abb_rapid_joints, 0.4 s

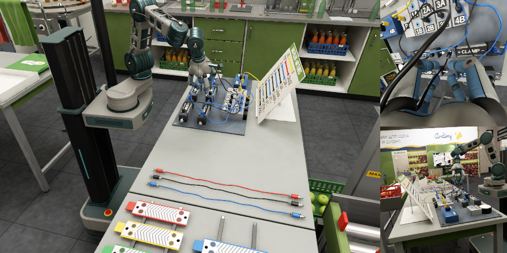R joints -73 108 10 106 -48 63 158, 437 101 1002, 10 35 -93, -85 -45 -26, 33, tips 0 -26 157, 26 0 158, 0 26 157, -26 0 158. Torso joints 568. Base. Camera 572 -1043 1584, -14 80 -59, 99 17 -1
MoveAbsJ [-72.7,108.3,10.3,106.2,-47.8,62.8,157.7], vmax, fine, tool0;
g_MoveTo 33.3;
Set_thumb [0.0,-26.1,157.1];
Set_index [26.2,0.0,157.7];
Set_middle [0.0,26.2,157.3];
Set_ring [-26.0,0.0,157.8];
Set_torso [567.8];
Set_base [0.0,0.0,0.0];

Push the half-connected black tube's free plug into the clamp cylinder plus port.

MoveAbsJ [-73.0,109.0,9.7,107.0,-47.8,63.0,157.3], vmax, fine, tool0;
g_MoveTo 33.4;
Set_thumb [0.0,-26.2,157.0];
Set_index [26.1,0.0,157.6];
Set_middle [0.0,26.3,157.3];
Set_ring [-26.4,0.0,157.8];
